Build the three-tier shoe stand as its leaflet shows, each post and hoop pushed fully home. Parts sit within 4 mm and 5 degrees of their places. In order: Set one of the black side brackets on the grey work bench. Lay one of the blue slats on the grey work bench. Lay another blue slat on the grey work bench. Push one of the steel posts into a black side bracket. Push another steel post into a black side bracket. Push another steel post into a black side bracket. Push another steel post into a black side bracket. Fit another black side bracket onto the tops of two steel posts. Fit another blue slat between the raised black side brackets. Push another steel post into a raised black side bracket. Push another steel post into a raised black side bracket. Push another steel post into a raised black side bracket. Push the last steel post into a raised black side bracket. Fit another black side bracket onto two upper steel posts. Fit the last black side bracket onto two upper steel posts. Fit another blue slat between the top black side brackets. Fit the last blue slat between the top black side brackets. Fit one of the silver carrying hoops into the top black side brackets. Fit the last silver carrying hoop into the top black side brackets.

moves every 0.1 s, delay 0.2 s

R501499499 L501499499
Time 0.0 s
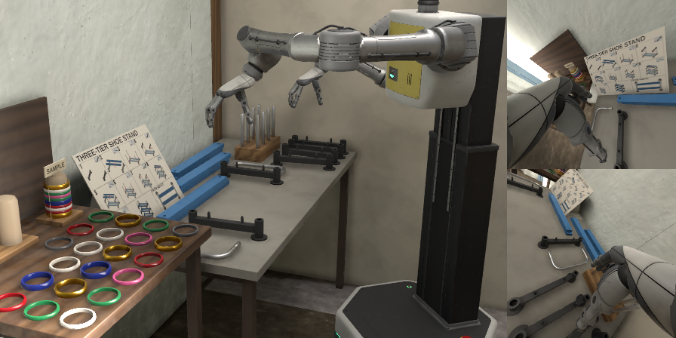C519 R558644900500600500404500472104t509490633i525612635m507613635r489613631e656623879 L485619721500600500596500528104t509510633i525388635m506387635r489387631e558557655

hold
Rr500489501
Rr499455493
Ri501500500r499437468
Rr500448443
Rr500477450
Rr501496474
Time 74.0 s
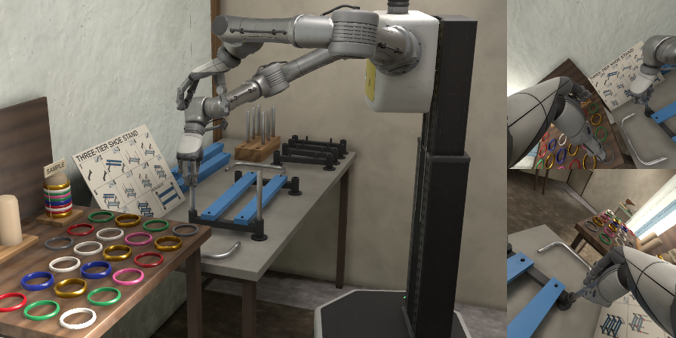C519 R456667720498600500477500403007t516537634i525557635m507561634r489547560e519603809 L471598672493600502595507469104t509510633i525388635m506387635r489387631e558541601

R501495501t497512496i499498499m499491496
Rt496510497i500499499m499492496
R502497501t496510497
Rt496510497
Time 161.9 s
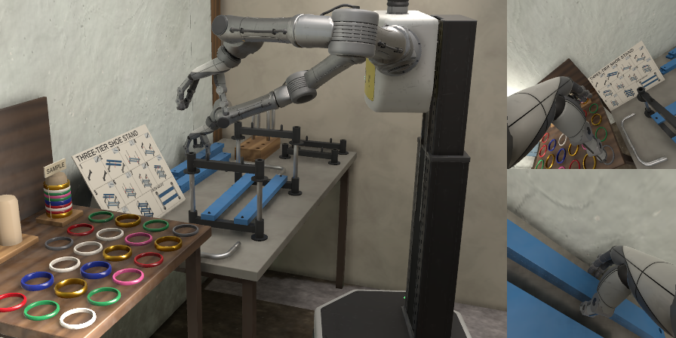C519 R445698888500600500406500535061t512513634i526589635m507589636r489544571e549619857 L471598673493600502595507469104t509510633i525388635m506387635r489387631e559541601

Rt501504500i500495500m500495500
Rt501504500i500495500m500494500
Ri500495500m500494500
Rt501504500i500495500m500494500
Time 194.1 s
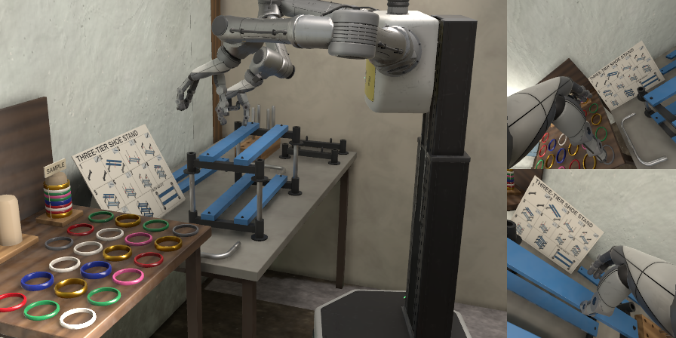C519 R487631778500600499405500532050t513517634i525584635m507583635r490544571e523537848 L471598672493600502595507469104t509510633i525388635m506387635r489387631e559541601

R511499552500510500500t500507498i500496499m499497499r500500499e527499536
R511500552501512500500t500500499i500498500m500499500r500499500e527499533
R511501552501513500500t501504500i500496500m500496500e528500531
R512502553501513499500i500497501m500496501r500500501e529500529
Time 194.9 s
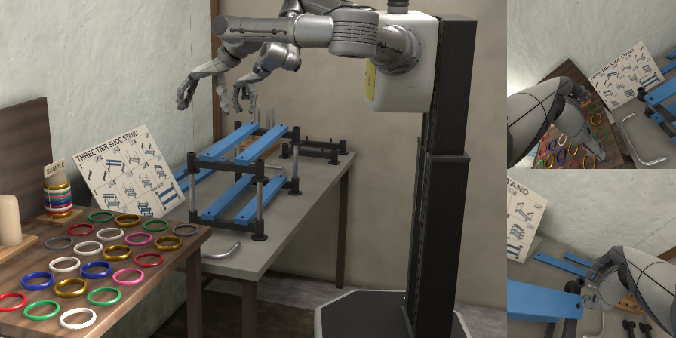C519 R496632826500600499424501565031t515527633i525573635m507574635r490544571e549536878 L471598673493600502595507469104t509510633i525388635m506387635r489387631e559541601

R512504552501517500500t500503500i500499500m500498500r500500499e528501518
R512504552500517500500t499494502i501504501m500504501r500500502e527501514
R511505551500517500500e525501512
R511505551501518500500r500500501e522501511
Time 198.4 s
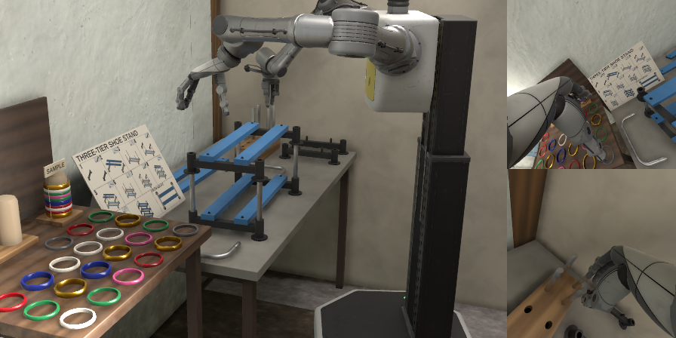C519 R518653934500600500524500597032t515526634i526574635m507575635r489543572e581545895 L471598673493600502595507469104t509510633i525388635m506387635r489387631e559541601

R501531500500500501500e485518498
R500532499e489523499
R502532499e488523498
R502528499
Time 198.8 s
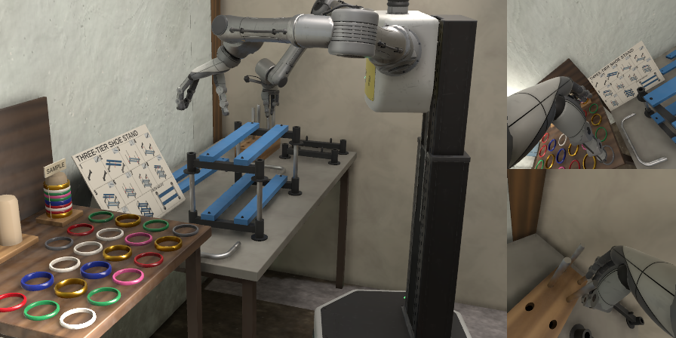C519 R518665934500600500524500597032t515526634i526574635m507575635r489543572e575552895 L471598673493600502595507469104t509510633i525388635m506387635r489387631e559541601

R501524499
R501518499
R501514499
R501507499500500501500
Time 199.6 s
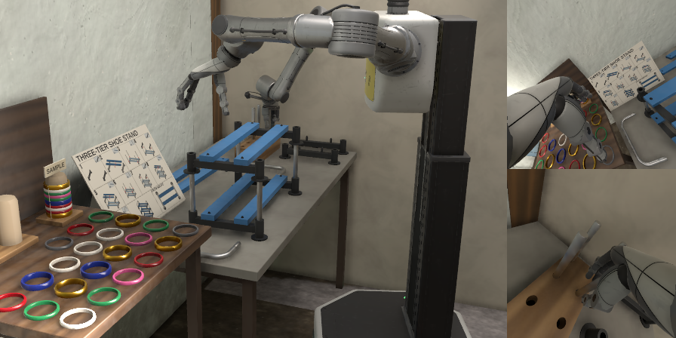C519 R519678934499600500524501597032t515526634i526574635m507575635r489543572e571561893 L471598673493600502595507469104t509510633i525388635m506387635r489387631e559541601

hold
Rt501504500i500495500m500495500
Rt501503500i500495500m500495500
Rt500503500i500495500m500495500
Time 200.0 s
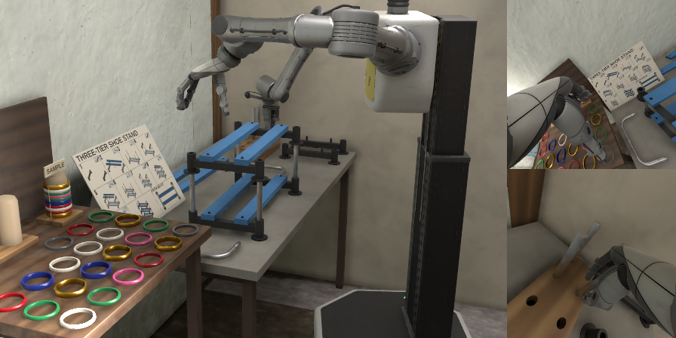C519 R518678934499600500524501597021t515532634i526569635m507569635r489543572e571561893 L471598673493600502595507469104t509510633i525388635m506387635r489387631e559541601

Rt501503500i500495500m500495500
Rt501504500i500495500m500495500
Rt501504500i500495500m500495500
Rt500499500i500495500m500495500
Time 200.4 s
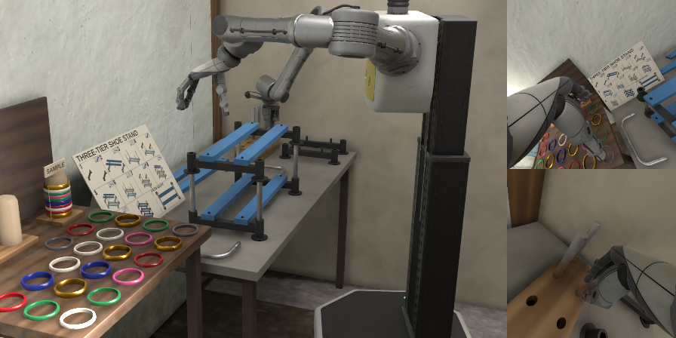C519 R518678934499600500524501597013t516535634i526563636m507563635r489543572e571561893 L471598673493600502595507469104t509510633i525388635m506387635r489387631e559541601

Rt500501500i500498500m500499500
Rt501508498i499497499m500498499r500500499
Rt502515496i498496498m500496498r500500497
Rt502518494i498493497m499493496r500500497
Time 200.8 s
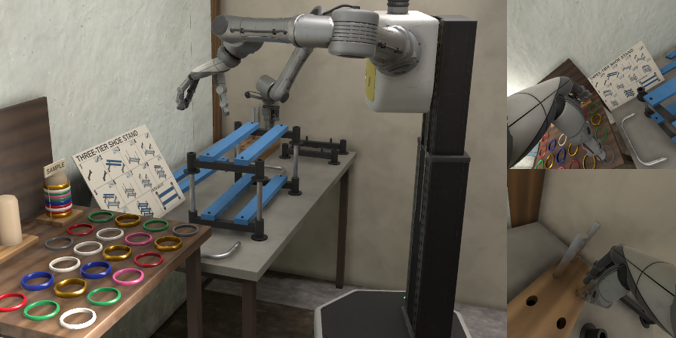C519 R518678934499600500524501597009t516536634i526560636m507561636r489544571e571561893 L471598673493600502595507469104t509510633i525388635m506387635r489387631e559541601

R500497499t501516495r500500497
R500490499t501516495i498491497m499492496r500500497
R501482500t501516495r500500497
R502477500t501516495r500500497
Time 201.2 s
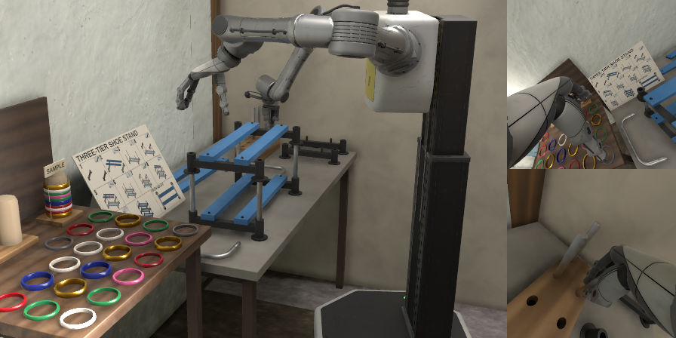C519 R518677934499600500524501597007t516537634i526560636m506561635r489544567e571560894 L471598673493600502595507469104t509510633i525388635m506387635r489387631e559541601

R501475499t501516495r500501497
R501476499t501516495r500501497
R501480499t501516495r500501497
R500488499t501516495
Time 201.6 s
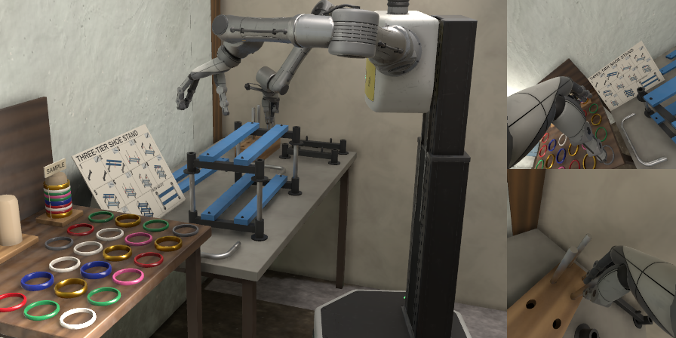C519 R518667934499600500524500597007t516537634i525560636m506560635r489544563e576554895 L471598673493600502595507469104t509510633i525388635m506387635r489387631e559541601

Rt501516495r500501498
Rt500516495
Rt500516495r500502499
R501497499t500516495
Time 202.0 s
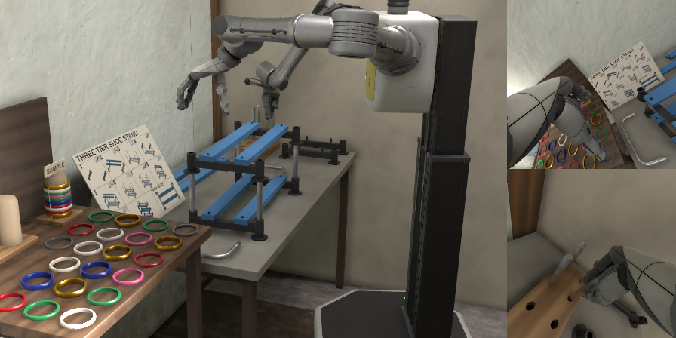C519 R518664934499600500524501597007t516537634i525560636m506560635r489546561e577552895 L471598673493600502595507469104t509510633i525388635m506387635r489387631e559541601

R501486497500498500500t500516495e502492500
R499474495500496500500t500516495e509485501
R496463488500493500500t500516495e514480501
R492457480500490500500t500516495
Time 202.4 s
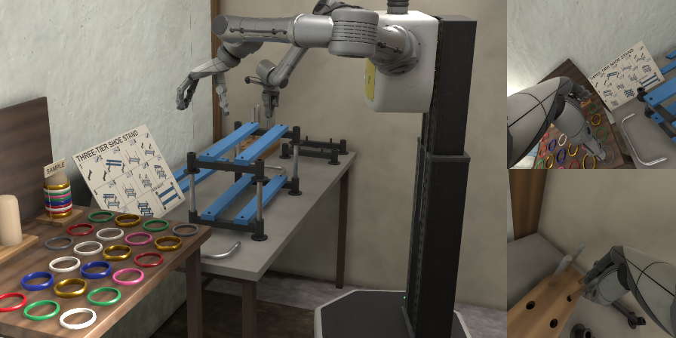C519 R518659933499600500521501598007t516537634i525560636m506561635r489547560e579549895 L471598673493600502595507469104t509510633i525388635m506387635r489387631e559541601

R489456472500489500500t500516495
R487459467500488500500t499516494
R484462464500487500500t499516494
R483465462500486499500t499516494
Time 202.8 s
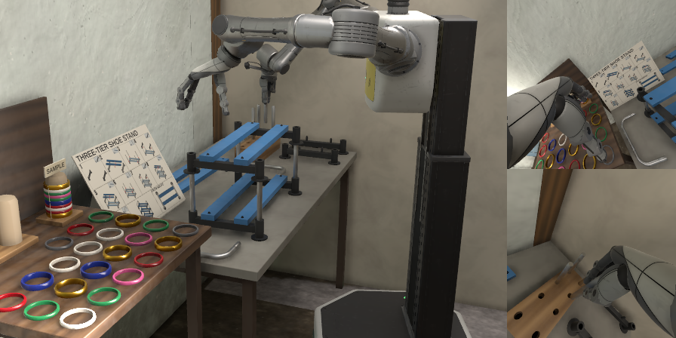C519 R513642922499600500506500600007t516537634i525560636m506561635r489547560e587541896 L471598673493600502595507469104t509510633i525388635m506387635r489387631e559541601

R483467459500485499500t499516495
R482469458500484500500t499516495m500493497
R482471457499483500500t499516495
R481472456499483500500t499516494e493491497
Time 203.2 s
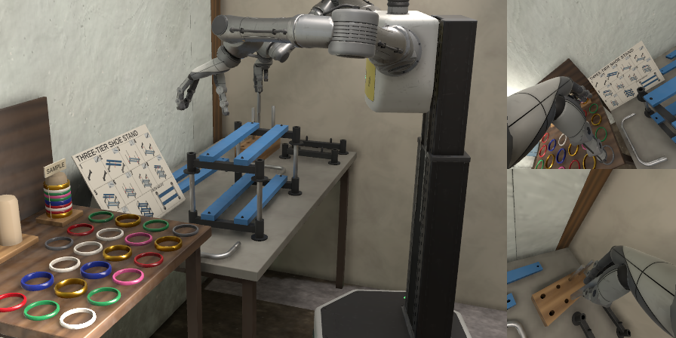C519 R506628906499600501484499599007t516537634i525560636m506561635r489547560e590537896 L471598673494600502595507469104t509510633i525388635m506387635r489387631e558541601

R481472456500482500500t499516495
R481474456500482500500t498516495
R482476455500482500500t498515495
R484477455499481500500t498516495
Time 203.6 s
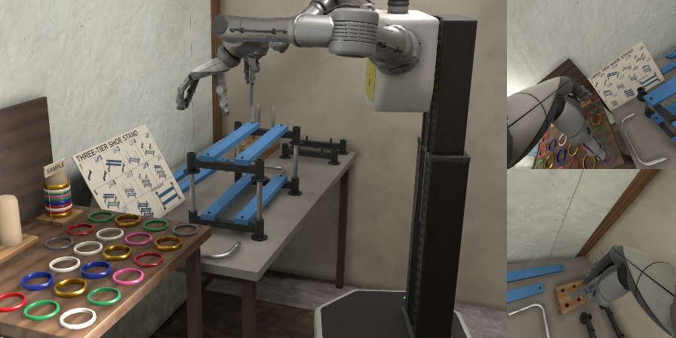C519 R497616887499600501459499591007t516537634i525560636m506561635r489547560e587534894 L471598673494600502595507469104t509510633i525388635m506387635r489387631e558541601

R485477455499481500500t498516495
R487478456500481500500t498516495e486492494
R489480456500481500500t498516494
R490482455499481500500t498516494
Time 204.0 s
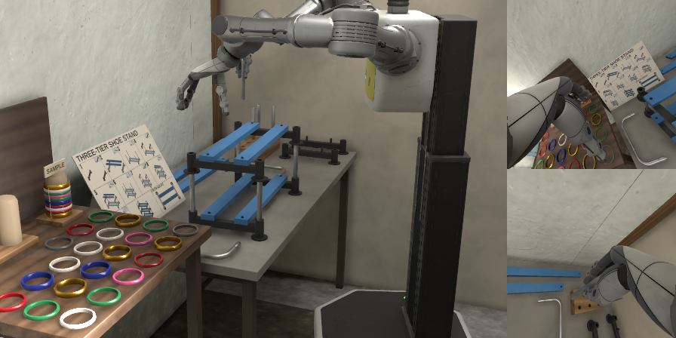C519 R491607868499600501435499576007t516537634i525560636m506561635r489547560e583532893 L471598673493600502595507469104t509510633i525388635m506387635r489387631e559541601

R492483455499482500500t498516494
R494483455500482500500t497515495
R495484455500481500500t497515495
R496486454499481500500t497515495e483491491
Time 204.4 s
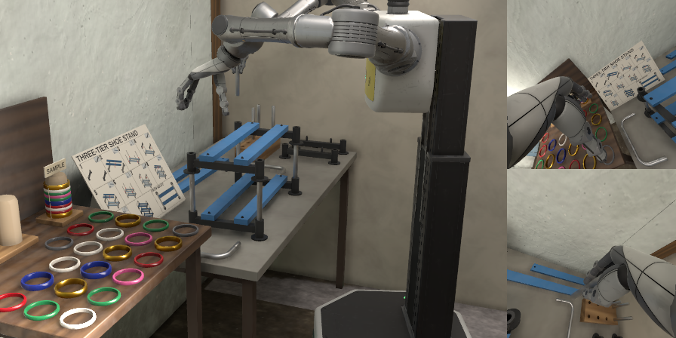C519 R486599846500600501415499552007t516537634i525560636m506561635r489547560e577529890 L471598673493600502595507469104t509510633i525388635m506387635r489387631e559541601

R498486454499481500500t497515495
R499486455500481500500t497515495
R500488455500481500500t497515495
R501490458499483500500t497515494
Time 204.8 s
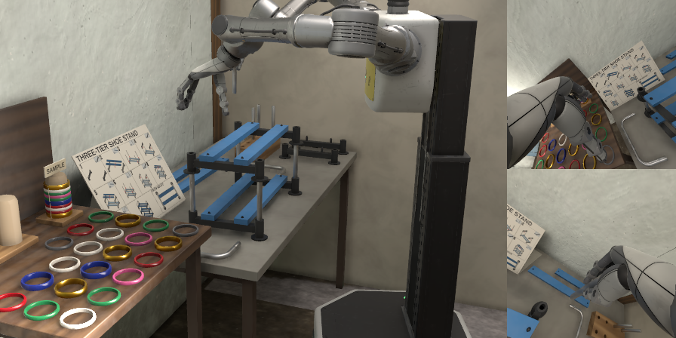C519 R485594829500600501405499530007t516537634i525560636m506561635r489547560e570526886 L471598673493600502595507469104t509510633i525388635m506387635r489387631e559541601

R502493474499489500500t497515494
R502497491t497516494
Rt497516495
R501499502t496516495
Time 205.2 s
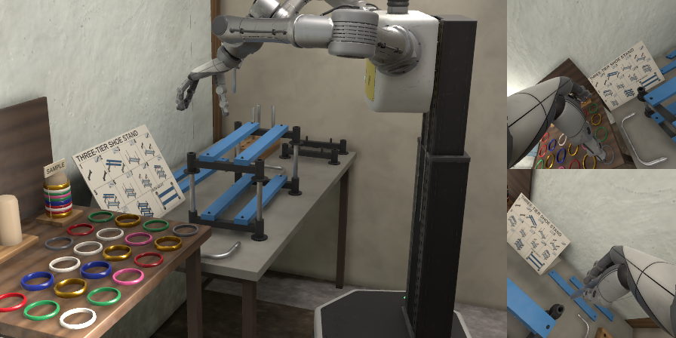C519 R485591817500600501401500513007t516537634i525560636m506560635r489547560e565525884 L471598672493600502595507469104t509510633i525388635m506387635r489387631e559541601

Rt496516495
Rt496516495
Rt496516495
R501499501t496516495
Rt496516495
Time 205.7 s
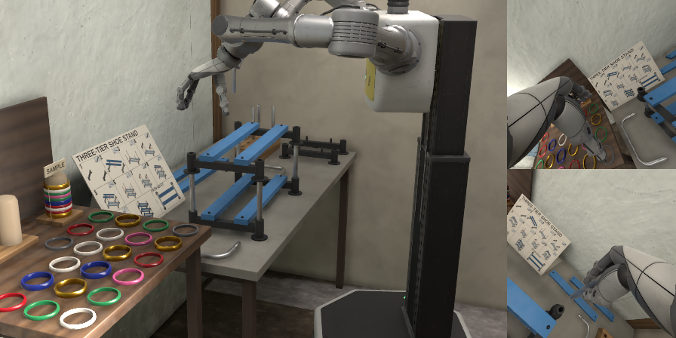C519 R485591817500600500401500513007t516537634i525560636m506560635r489547560e566525884 L471598672493600502595507469104t509510633i525388635m506387635r489387631e559541601

Rt496516494
Rt496516494
Rt495516494
R502497490500496500500t495516495
R503494472500489500500t495516495e487493490
R504492458500483500500t495516495e481491486
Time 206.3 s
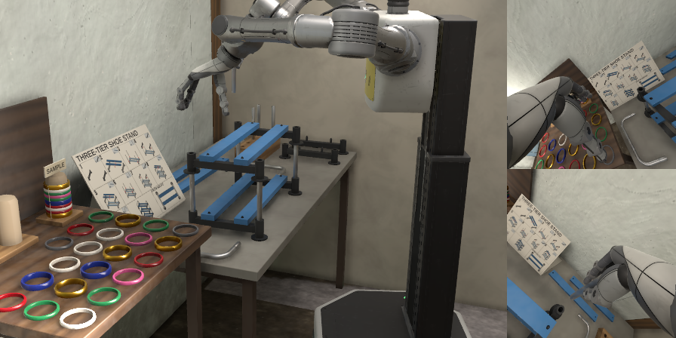C519 R485591816500600500401500511007t516537634i525560636m506560635r489547560e565524884 L471598673493600502595507469104t509510633i525388635m506387635r489387631e559541601

R505491452500481500500t495516495e478492484
R507492452500481500500t495516494e477493483
R508493453500481500500t495516494
R509493453499481500500t495516494m501494497
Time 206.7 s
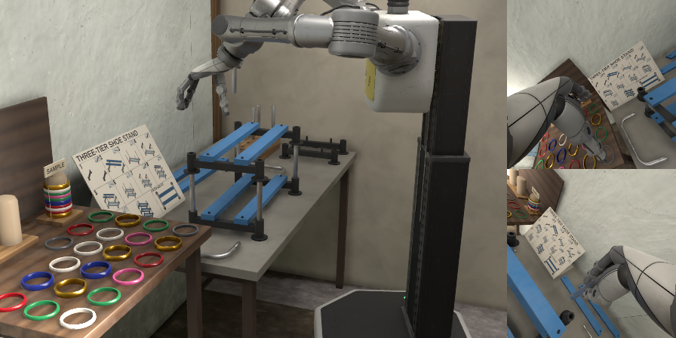C519 R487588796500600501401500485007t516537634i525560636m506560635r489547560e557521877 L471598672493600502595507469104t509510633i525388635m506387635r489387631e559541601

R510493452499481500500t494515495
R511494451499481499500t494515495e476493476
R512495450500481499500t494516495e476491474
R512496450500481500500t494516495e475494472
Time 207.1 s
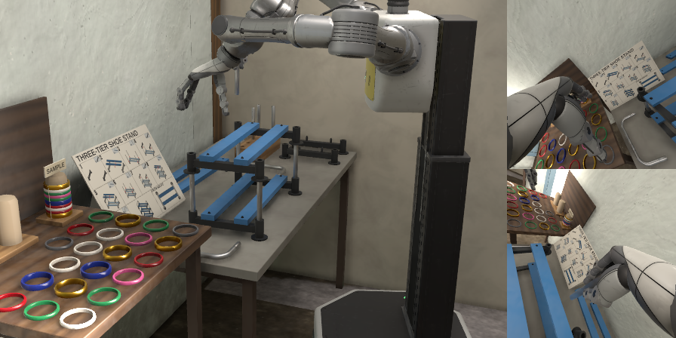C519 R490586778500600501408500461008t516537634i525560636m507561635r489547560e547518868 L471598673493600502595507469104t509510633i525388635m506387635r489387631e559541601

R513497449499482500500t494516495e474497469
R513498449499482500500t494516495e474498468
R513500449499482500500t494516495e475499467
R513502449499483500500t494516494e475501464
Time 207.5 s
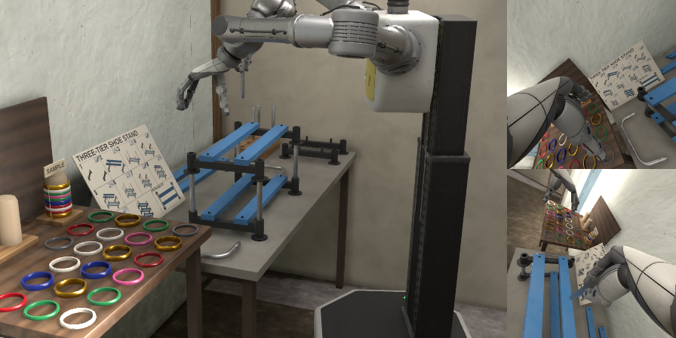C519 R496585753500600502424501435008t516537634i525560636m507561635r489547560e536515855 L471598672493600502595507469104t509510633i525388635m506387635r489387631e559541601

R514505448499483500500t494516494e475504461
R513508449499484500500t494516494e476506460
R513511450499485500500t494516495i499492497e477509459
R512516452499485500500t494516495e477515458
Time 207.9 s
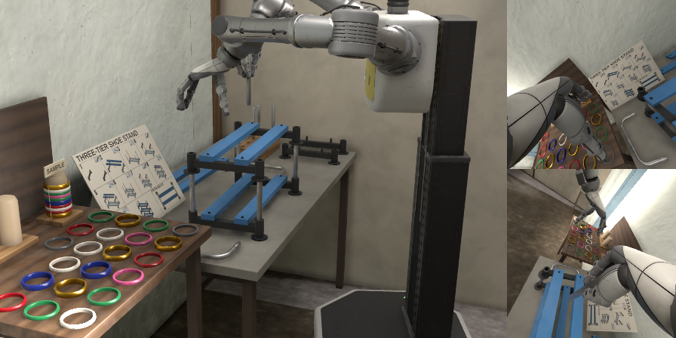C519 R501587731500600502443502418008t516537634i525560636m507561635r489547560e526515838 L471598672493600502595507469104t509510633i525388635m506387635r489387631e559541601

R512522454499486500500t494516495e478519459
R511528459499487500500t494516494e480524462
R509535465499488500500t494516494e482530467
R507538474498490500500t494515494e485532474
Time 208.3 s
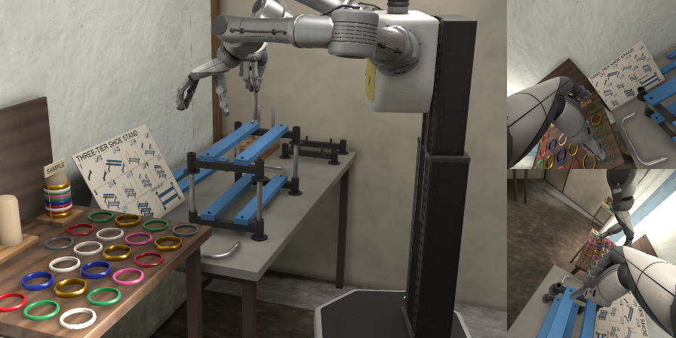C519 R506595713500600502459502409007t516537634i526560636m508561635r489547560e517522820 L471598672493600502595507469104t509510633i525388635m506387635r489387631e558541601

R505536485499492500500t494515495e488531484
R503531493499494500500t494515495e491527490
R501524498499496500500t494516495e493524496
R501516500499497501500t494516495e496516498
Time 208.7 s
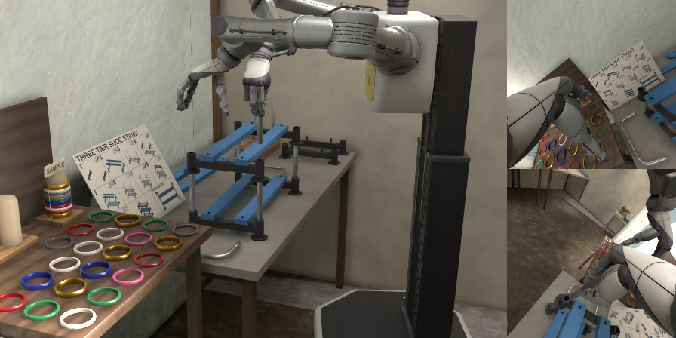C519 R508612702501600502474502403008t516537634i526560635m508561635r489547560e513533811 L471598672493600502595507469104t509510633i525388635m506387635r489387631e559541601

R501507501t494516494
R501502501t494516494
Rt494516494
Rt494515495
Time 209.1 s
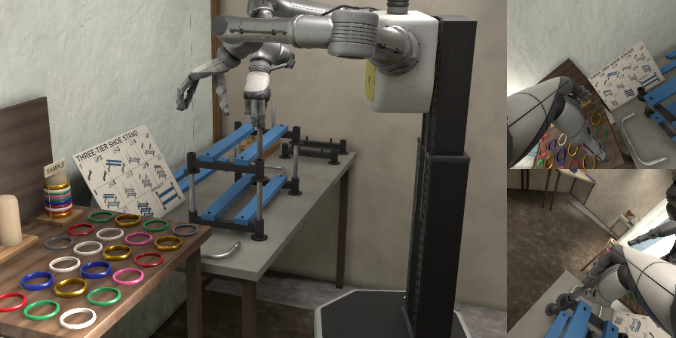C519 R508616702500600501477501403007t516537634i526560635m508561635r489547560e511537811 L471598672493600502595507469104t509510633i525388635m506387635r489387631e559541601

Rt494515495
Rt494515495
Rt494515495
Rt494516495
R502499502t494516495
Rt494516495
R502499501t494515495m499493497
Rt494515494
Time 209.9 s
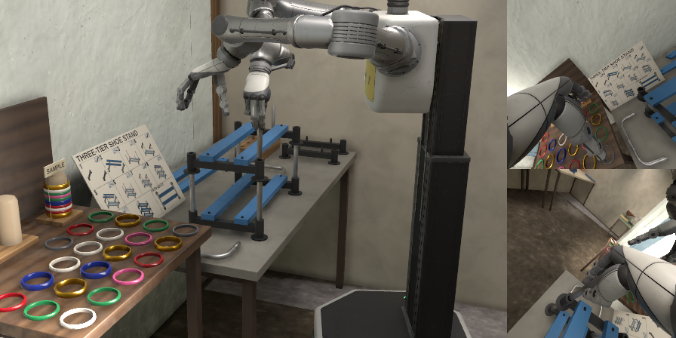C519 R508616702500600501476501403008t516537634i526560635m508561635r489547560e511538811 L471598672493600502595507469104t509510633i525388635m506387635r489387631e559541601

Rt494515494
Rt494515495
R501502501t494516495
R501506501t494516495
R501506501t494516495
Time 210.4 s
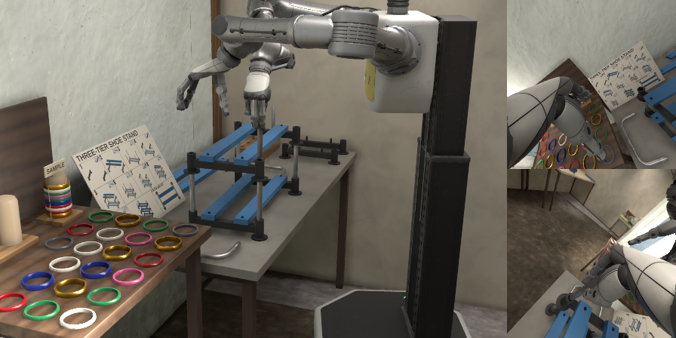C519 R508617702500600501476501403007t516537634i526559635m507561635r489547560e511538811 L471598672493600502595507469104t509510633i525388635m506387635r489387631e559541601

R501505501t494516495
R502504501t494515495
R502503501t494515495
Rt494515494
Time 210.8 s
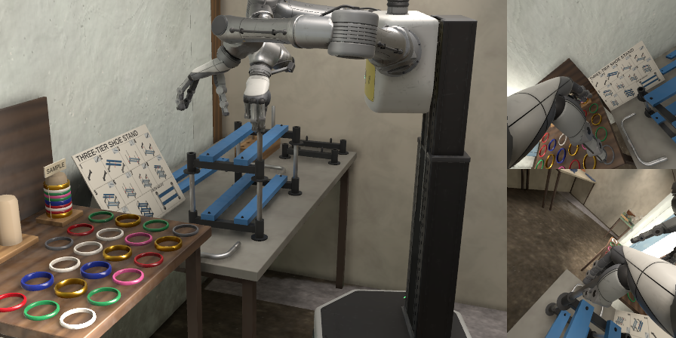C519 R508620702500600501476501403007t516537634i526559635m507561635r489547560e511541811 L471598672493600502595507469104t509510633i525388635m506387635r489387631e559541601

Rt494516494
R501499501t494515495
Rt494515495
R501500501t494515495
R501503501t494516495
R501507501t494516495
R501509501t494516495
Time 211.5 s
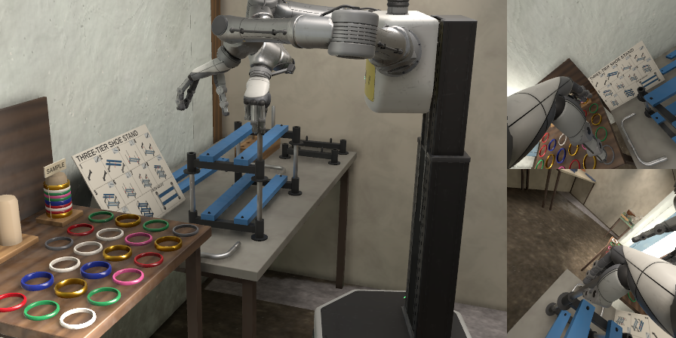C519 R508621702500600501476501403007t516537634i526559635m507561635r489547560e511542811 L471598672493600502595507469104t509510633i525388635m506387635r489387631e559541601

R501508501t494515495
R501508501t494515495
R502508501t494515495
R502505501t494515495
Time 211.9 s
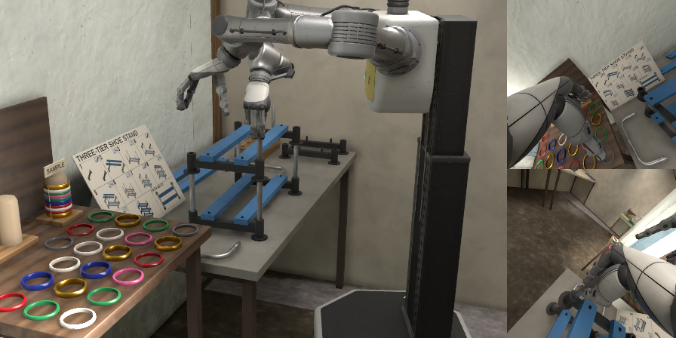C519 R508624702500600501476501403007t516537634i526559635m507561635r489547560e510546811 L471598672493600502595507469104t509510633i525388635m506387635r489387631e559541601

Rt494515495
Rt494515494
Rt494515494
Rt496512496i499495498m500495498
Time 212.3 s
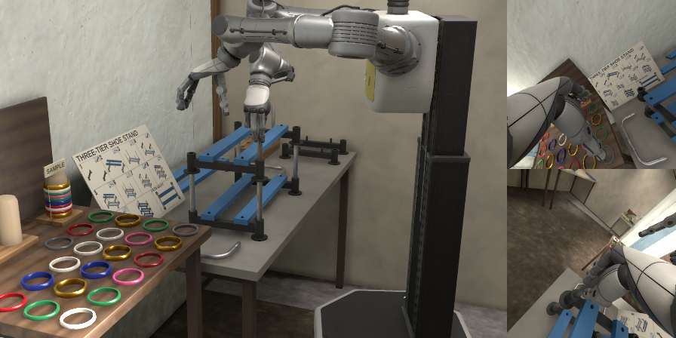C519 R508626702500600501476501403009t516536634i527560635m507561635r489547560e510547811 L471598672493600502595507469104t509510633i525388635m506387635r489387631e559541601

Rt498504499i500498499m500498499
Rt500500501i500501500m500501500
Rt500499500
Ri499501500m500501500
Rt500500499i500501500m500501500
Rt500498500i500503500m500503500
Rt499494500i500510500m500509500r500499503
Rt498491500i500512500m500511500r500497506
Rt499494500i499509500m500508500r500497507
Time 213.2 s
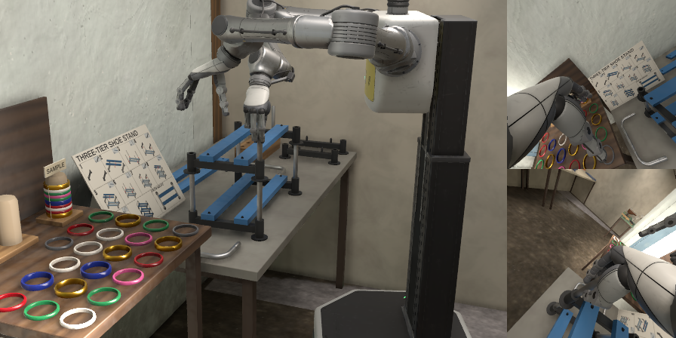C519 R508626702500600501476501403017t516532634i526565635m507566635r489547561e510547811 L471598672493600502595507469104t509510633i525388635m506387635r489387631e559541601

Rt500498500r500498507
Rt500501500
Rr500500503
hold
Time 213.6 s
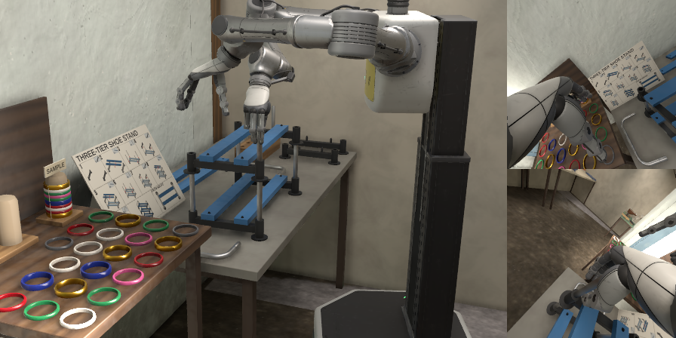C519 R508626702500600501476501403031t515527634i525574635m507574635r489543570e510547811 L471598672493600502595507469104t509510633i525388635m506387635r489387631e559541601

Rr500500501
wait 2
R501487501 L502487497500497499500
R501474501 L503474492500493497500
R502467501 L505465483500489496500
R502465502t500499500i500501500m500501500e507466499 L507463476499485495500
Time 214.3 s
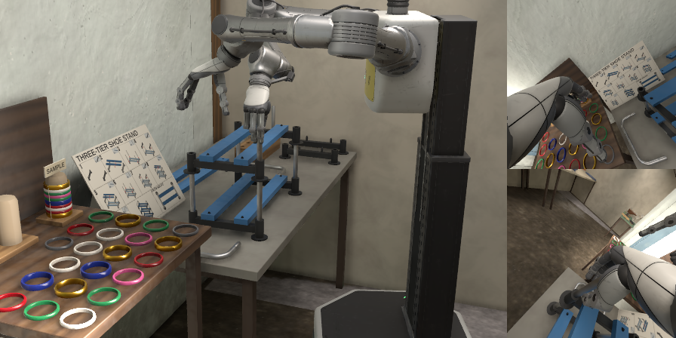C519 R508621702500600501476501403030t515528634i525574635m507574635r489543571e510543811 L471593670495600502596505474104t509510633i525388635m506387635r489387631e560540601

R502465501 L507464473499483494500
R501465501 L506466472499482493500
R499466504 L504467472499482492500
R498469509500501499500 L503467473499483493500
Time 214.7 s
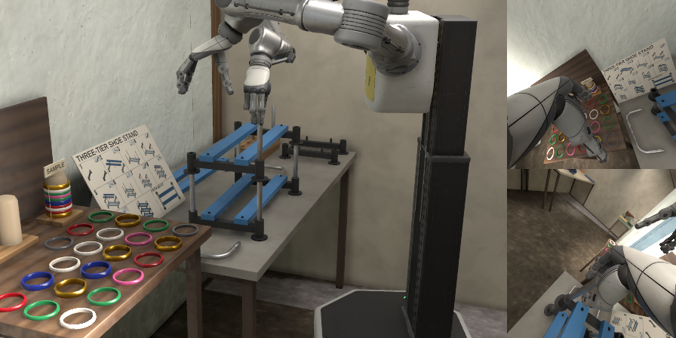C519 R508607702500600501476501403032t515527634i525575635m507575635r489543571e514529812 L474578659503600502600497498104t509510633i525388635m506387635r489387631e564534601

R493481522500504499500 L502468476499486494500
R488494535500506500500e507494529 L501471478499488495500
R484504545500509500500 L500477483499491496500
R482508549500511500500 L500483487499494498500
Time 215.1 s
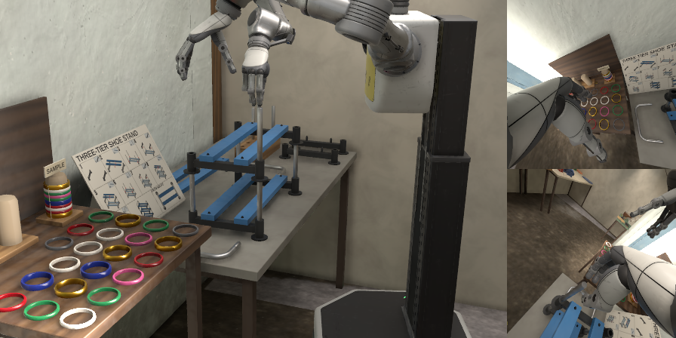C519 R505598708500600501473501404032t515527634i525575635m507575635r489543571e517522820 L475567649511599504598488517104t509510633i525388635m506387635r489387631e563531602

R482511551501511500500 L501491493
R482512550501512500500
R482512550501514500500e512511537 L502499500
R482513550500514500500e514511535
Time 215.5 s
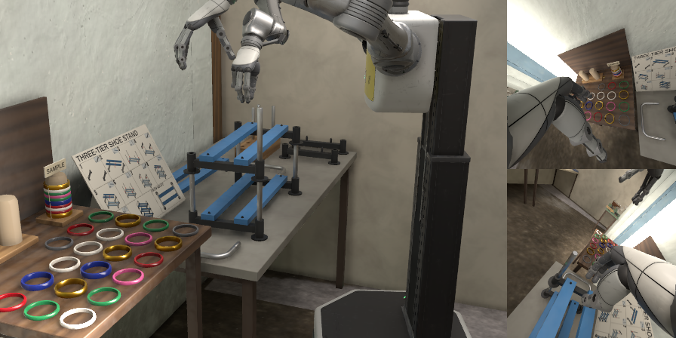C519 R497602729500600500458501409032t515527634i525575635m507575635r489543571e521527839 L475561644514599504596486525104t509510633i525388635m506387635r489387631e563530602

R482514550500515500500 L501499501
R482514550501516500500
R482514550501517500500
R483514550500517501500
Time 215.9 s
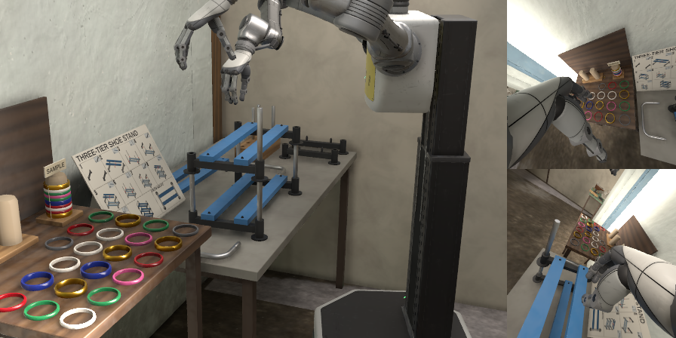C519 R489608750501600500439501421032t515527634i525575635m507575635r489543571e528532855 L475561644514599504596486525104t509510633i525388635m506387635r489387631e563530602

R484514550500517501500e518513527
R485514551501518500500
R487513552501519500500
R488513552500519500500
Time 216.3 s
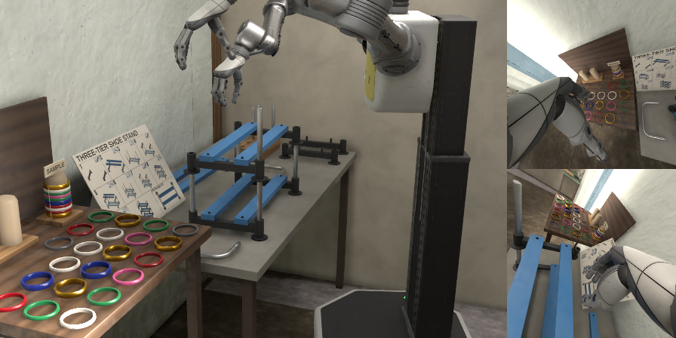C519 R480615774501600500419501441032t515527634i525575635m507575635r489543571e536538867 L475561644514599504596486525104t509510633i525388635m506387635r489387631e563530602

R490513552500519501500
R492512551501518501500e518508517
R494511551501519500500e519505517
R496510548500518500500e518506515
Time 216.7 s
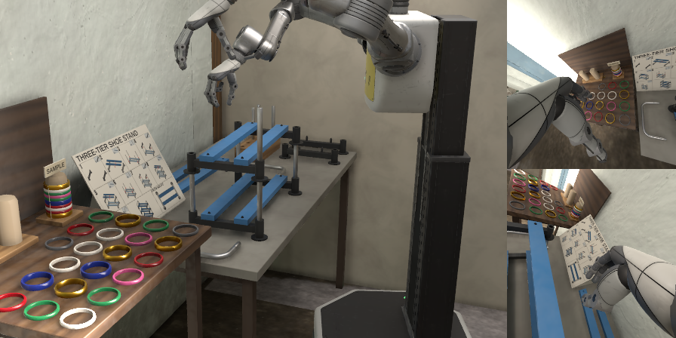C519 R475621796500600500406500466032t515527634i525575635m507575635r489543571e545543877 L475561644514599504596486525104t509510633i525388635m506387635r489387631e563530602

R499506530500511500500e511504509
R501502510
R501500500
hold
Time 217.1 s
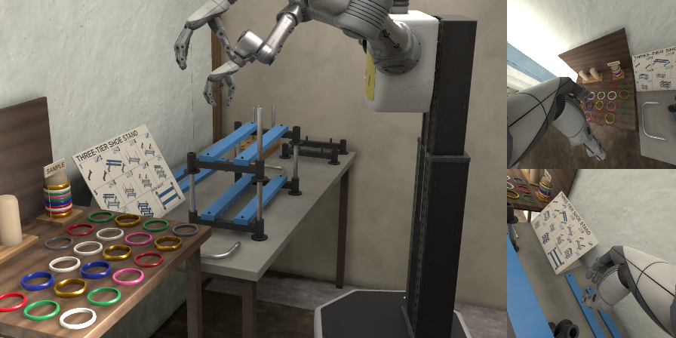C519 R474624810501600500402501483032t515527634i525575635m507575635r489543571e551544881 L475561644514599504596486525104t509510633i525388635m506387635r489387631e563530602

hold
hold
R501499500
L501498501
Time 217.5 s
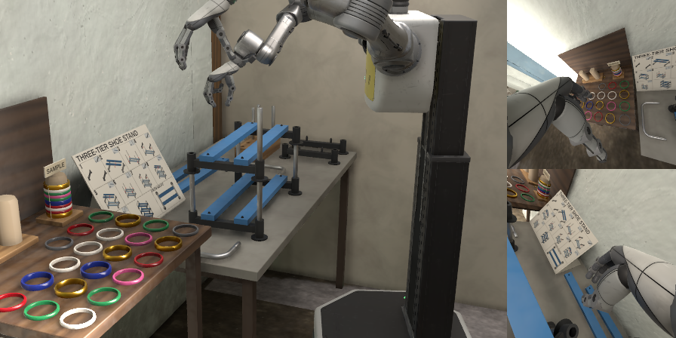C519 R474624809501600500402501483032t515527634i525575635m507575635r489543571e551544881 L475561644514599504596486525104t509510633i525388635m506387635r489387631e563530602

hold
hold
L502499501
hold
